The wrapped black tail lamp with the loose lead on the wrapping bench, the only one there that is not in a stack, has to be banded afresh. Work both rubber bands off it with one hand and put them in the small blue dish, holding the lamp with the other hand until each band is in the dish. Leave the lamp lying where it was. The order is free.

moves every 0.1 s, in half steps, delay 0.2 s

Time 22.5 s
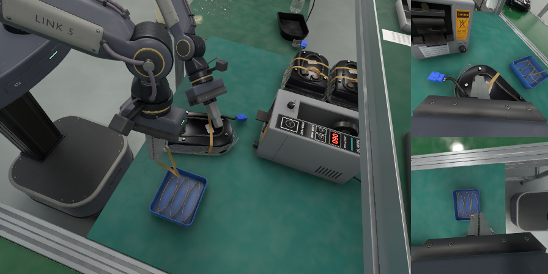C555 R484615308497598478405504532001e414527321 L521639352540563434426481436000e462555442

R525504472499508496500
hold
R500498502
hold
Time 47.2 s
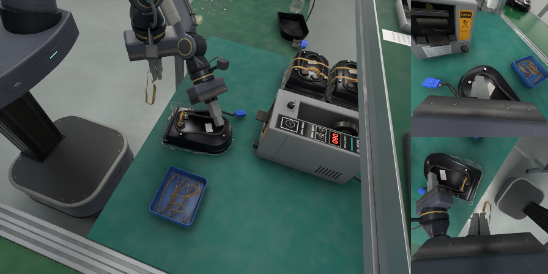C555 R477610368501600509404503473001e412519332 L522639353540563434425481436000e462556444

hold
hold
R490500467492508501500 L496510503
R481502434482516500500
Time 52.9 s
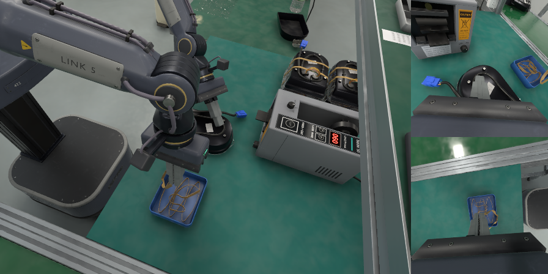C555 R494618298499598479407507537001e419538320 L522639353540564434425480436000e462556444

hold
hold
hold
hold
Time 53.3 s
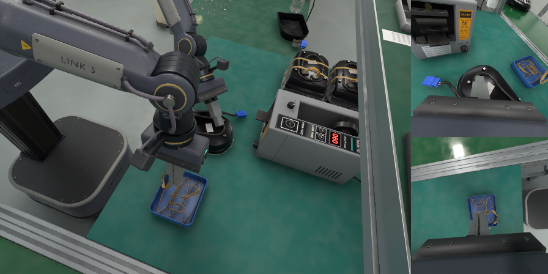C555 R494618298499598479407507537001e419538320 L522639353540564434425480436000e462556444

hold
hold
hold
hold
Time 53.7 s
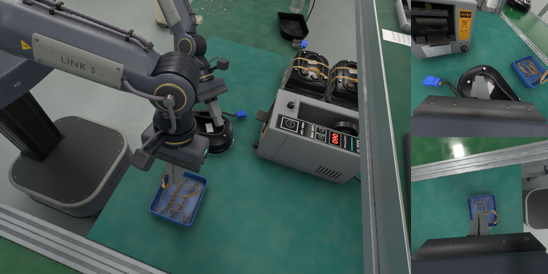C555 R494618298499598479407507537001e419538320 L522639353540564434425480436000e462556444

hold
hold
hold
hold
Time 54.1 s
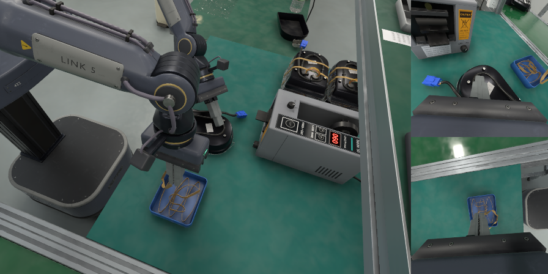C555 R494618298499598479407507537001e419538320 L522639353540564434425480436000e462556444

hold
hold
hold
hold
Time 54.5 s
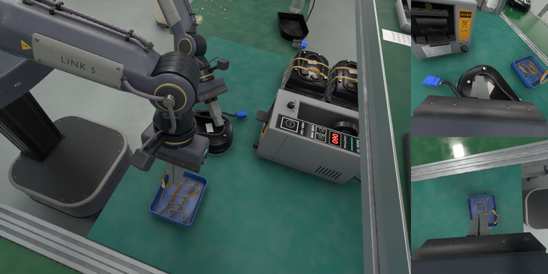C555 R494618298499598479407507537001e419538320 L522639353540564434425480436000e462556444

hold
hold
hold
hold
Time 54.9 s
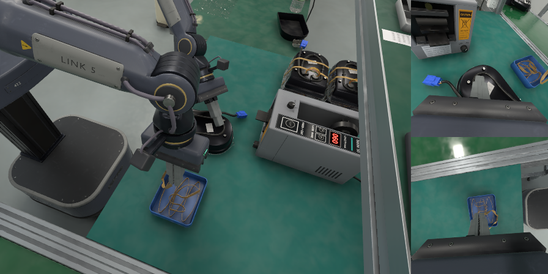C555 R494618298499598479407507537001e419538320 L522639353540564434425480436000e462556444

hold
hold
hold
hold
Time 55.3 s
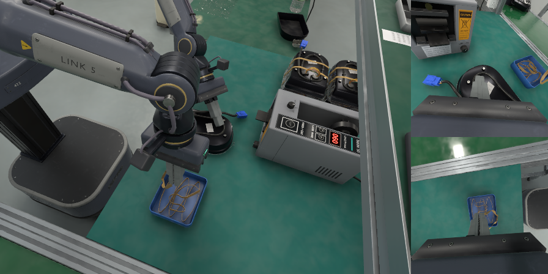C555 R494618298499598479407507537001e419538320 L522639353540564434425480436000e462556444

hold
hold
hold
hold
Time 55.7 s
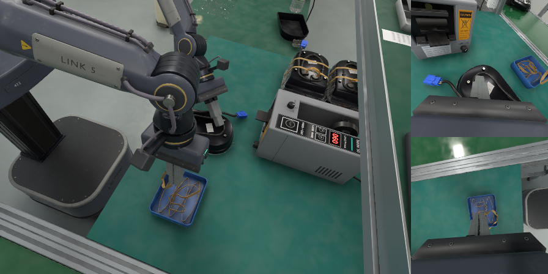C555 R494618298499598479407507537001e419538320 L522639353540564434425480436000e462556444

hold
hold
hold
hold
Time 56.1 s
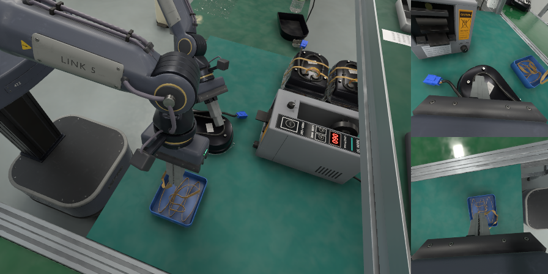C555 R494618298499598479407507537001e419538320 L522639353540564434425480436000e462556444

hold
hold
hold
hold
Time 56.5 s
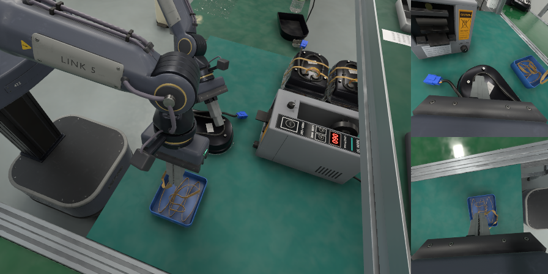C555 R494618298499598479407507537001e419538320 L522639353540564434425480436000e462556444

hold
R499504496500510498500
R501508492499522496500
R503512490499530494500
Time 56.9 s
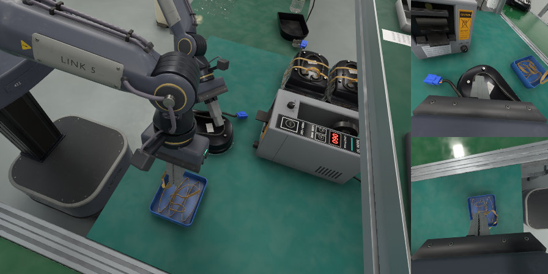C555 R494618298499598479408507537001e419538320 L522639353540564434425480436000e462556444

R503514490499534492500
R502516488499534492500
R502516488499536492500
R502518486501534494500
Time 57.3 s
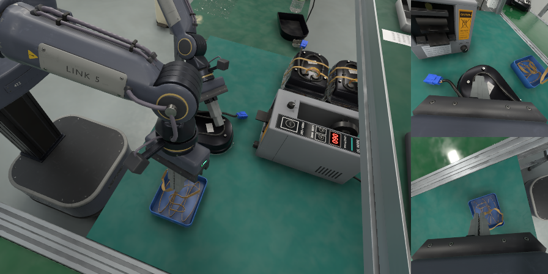C555 R495620296499598479418511557001e420541320 L522639353540564434425481436000e462556444

R502522486501530494500
R502524486499522494500
R500524488499514496500
R500530488499508496500
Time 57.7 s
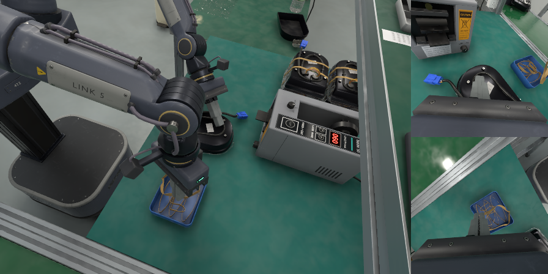C555 R496625293499598480434515574001e422546320 L522639353540564434425480436000e462556444

R502538488
R501550490
R499552490
R499552494
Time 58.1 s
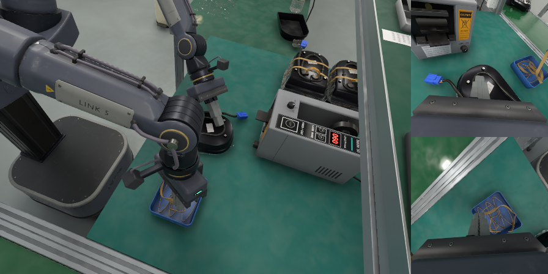C555 R496632290500598479438516577001e423551319 L522639353540564434425480436000e462556444

R500546500500500498500
R501540504
R499532504500500498500
R499520504500500498500
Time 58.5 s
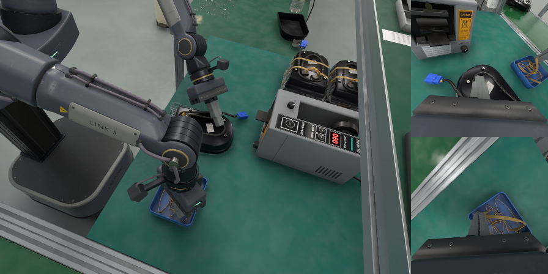C555 R496643289500598479438516577001e424559318 L522639353540564434425480436000e462556444

hold
hold
hold
hold
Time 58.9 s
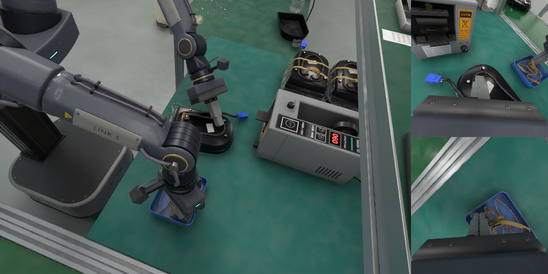C555 R497647290501598479438517576001e424561319 L522639353540564434425481436000e462556444

hold
hold
R496496501
hold
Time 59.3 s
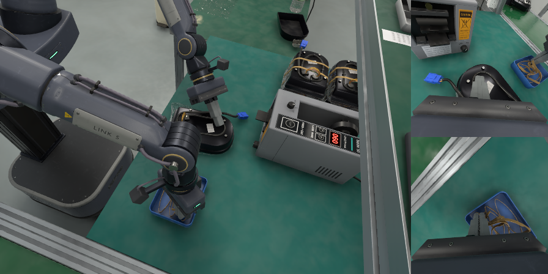C555 R497646290501598479438517576001e424561319 L522639353540564434426481436000e462556444

hold
hold
hold
hold
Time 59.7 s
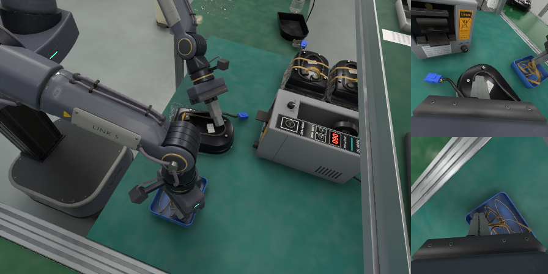C555 R496646290501598479438517576001e424560318 L522639353540564434426481436000e462556444

hold
hold
hold
hold
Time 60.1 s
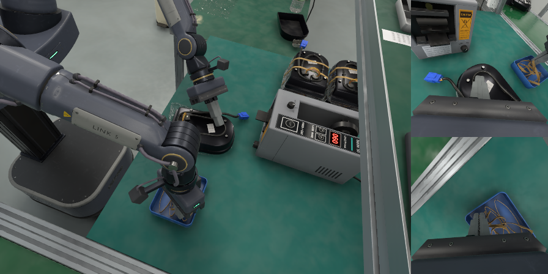C555 R496646290501598479438517576001e424560318 L522639353540564434426481436000e462556444

hold
hold
hold
hold
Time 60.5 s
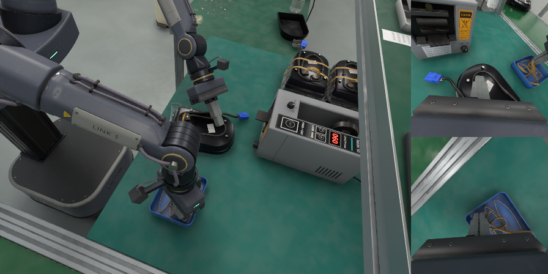C555 R496646290501598479438517576001e424560318 L522639353540564434426481436000e462556444

hold
hold
hold
hold
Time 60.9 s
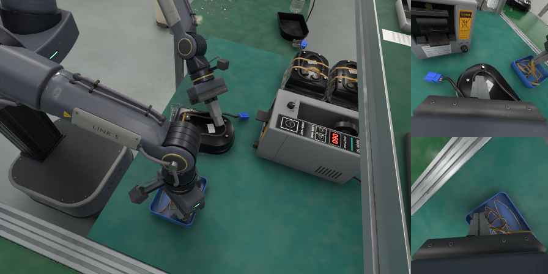C555 R496646290501598479438517576001e424560318 L522639353540564434426481436000e462556444

hold
hold
hold
hold
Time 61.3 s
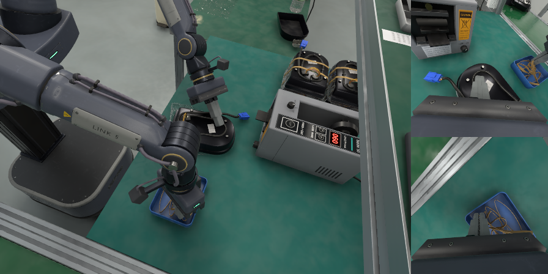C555 R496646290501598479438517576001e424560318 L522639353540564434425481436000e462556444

hold
hold
hold
hold
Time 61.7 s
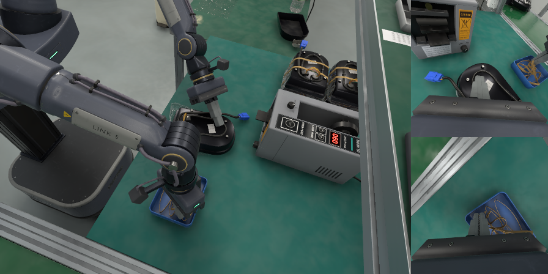C555 R497646290501598479438517576001e424560318 L522639353540564434425481436000e462556444

hold
hold
hold
hold
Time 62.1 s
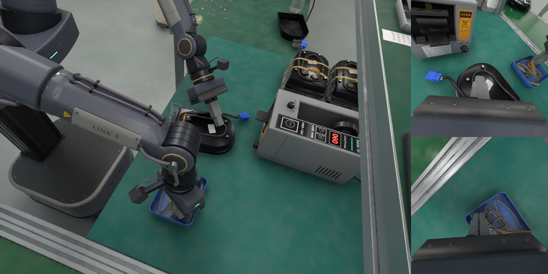C555 R496646290501598479438517576001e424560318 L522639353540564434425481436000e462556444

hold
hold
hold
hold
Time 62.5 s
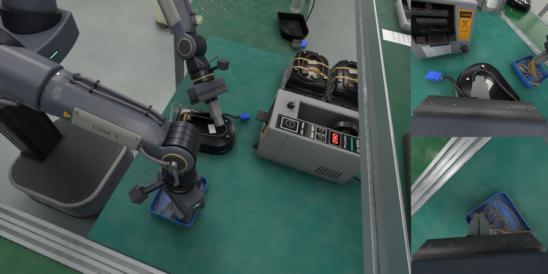C555 R496646290501598479438517576001e424560318 L522639353540564434425481436000e462556444

hold
hold
hold
hold
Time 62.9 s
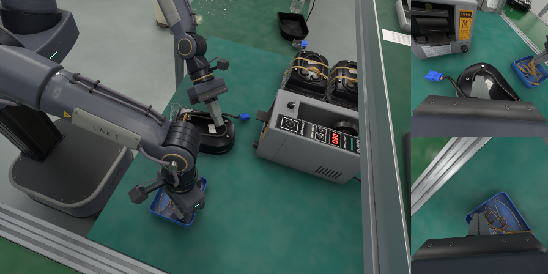C555 R496646290501598479438517576001e424560318 L522639353540564434425481436000e462556444

hold
hold
hold
hold
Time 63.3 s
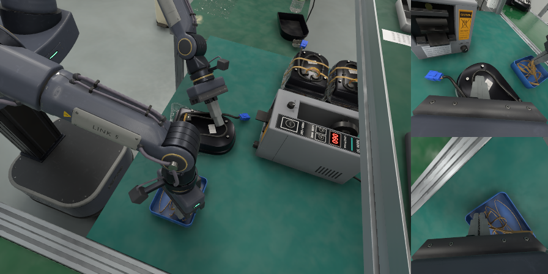C555 R496646290501598479438517576001e424560318 L522639353540564434425481436000e462556444

hold
hold
hold
hold
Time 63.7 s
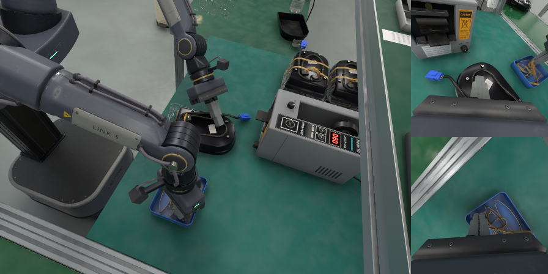C555 R496646290501598479438517576001e424560318 L522639353540563434425481436000e462556444

hold
hold
hold
hold
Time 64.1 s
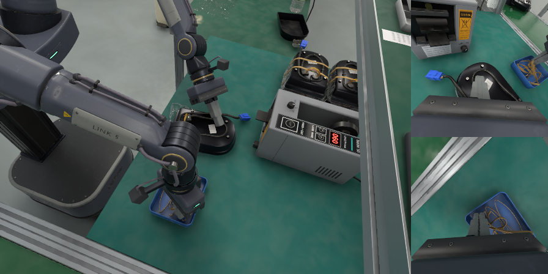C555 R496646290501598479438517576001e424560318 L522639353540564434425481436000e462556444

hold
hold
hold
hold
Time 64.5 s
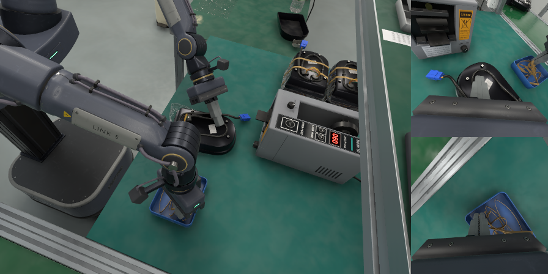C555 R496646290501598479438517576001e424560318 L522639353540564434425481436000e462556444

hold
hold
hold
hold
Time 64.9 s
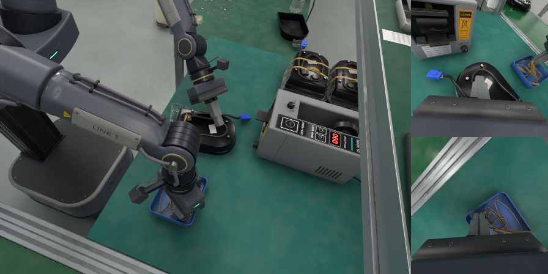C555 R496646290501598479438517576001e424560318 L522639353540564434425481436000e462556444

hold
hold
hold
hold
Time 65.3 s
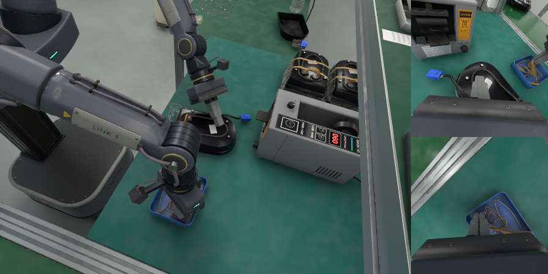C555 R496646290501598479438517576001e424560318 L522639353540564434425481436000e462556444

hold
hold
hold
hold
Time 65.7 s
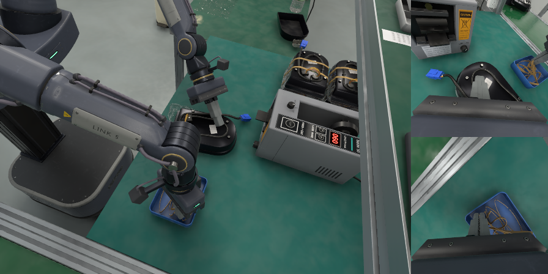C555 R496646290501598479438517576001e424560318 L522639353540564434425481436000e462556444

hold
hold
hold
hold
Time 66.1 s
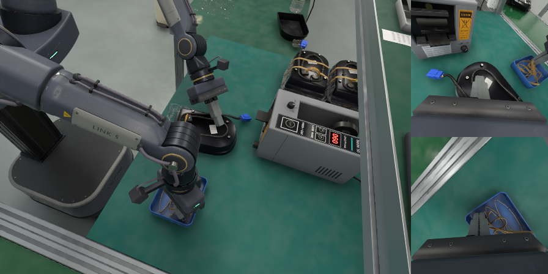C555 R496646290501598479438517576001e424560318 L522639353540564434425481436000e462556444

hold
hold
hold
hold
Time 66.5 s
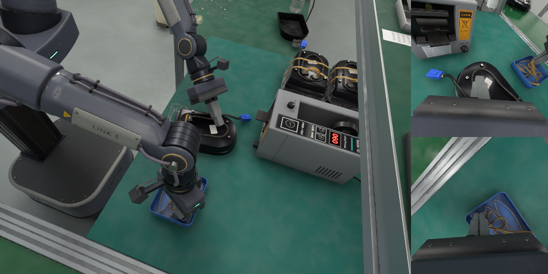C555 R496646290501598479438517576001e424560318 L522639353540564434425481436000e462556444

hold
hold
hold
hold
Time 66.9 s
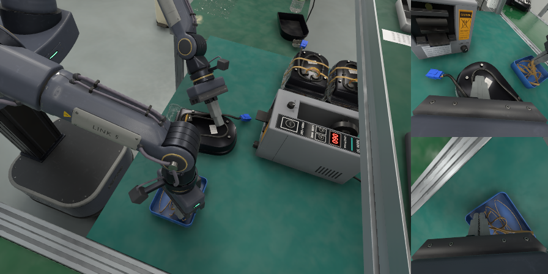C555 R496646290501598479438517576001e424560318 L522639353540564434425481436000e462556444

hold
hold
hold
hold
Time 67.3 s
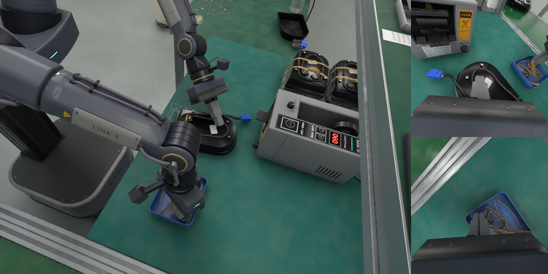C555 R496646290501598479438517576001e424560318 L522639353540564434426481436000e462556444

hold
hold
hold
hold
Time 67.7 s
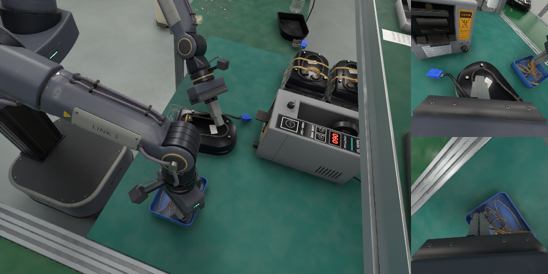C555 R496646290501598479438517576001e424560318 L522639353540564434426481436000e462555444

hold
hold
hold
hold
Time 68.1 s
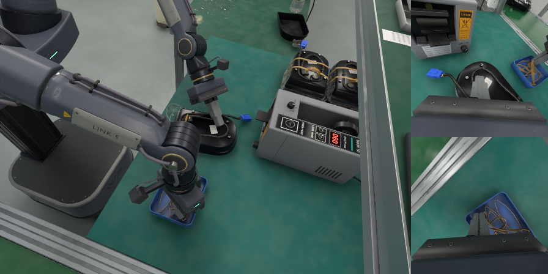C555 R496646290501598479438517576001e424560318 L522639353540564434426481436000e462556444

hold
hold
hold
hold
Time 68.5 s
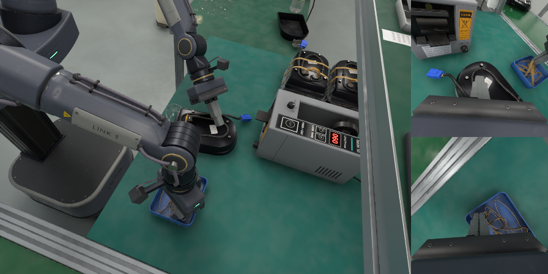C555 R496646290501598479438517576001e424560318 L522639353540564434425481436000e462556444

hold
hold
hold
hold
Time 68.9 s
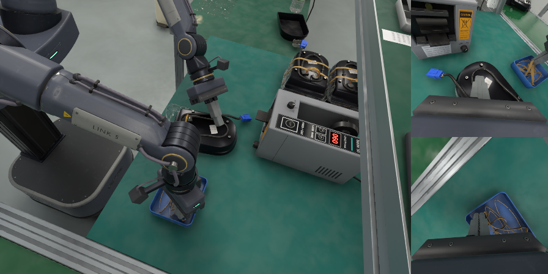C555 R496646290501598479438517576001e424560318 L522639353540564434425481436000e462556444

hold
R508500497499498496500
R515498494499498492500
hold
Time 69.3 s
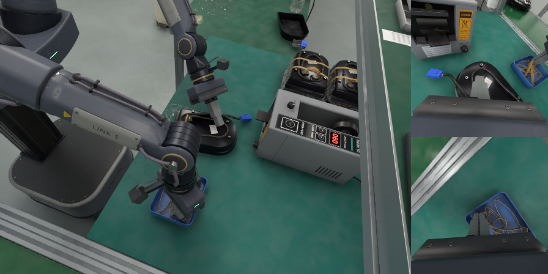C555 R497646290501598479438517576001e424560318 L522639353540564434425481436000e462556444

R504498499499500496500
hold
R498498500
hold
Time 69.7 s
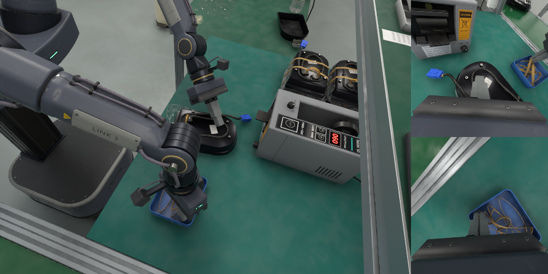C555 R499646289505598479438520576001e424561318 L522639353540564434425481436000e462556444

hold
hold
hold
hold
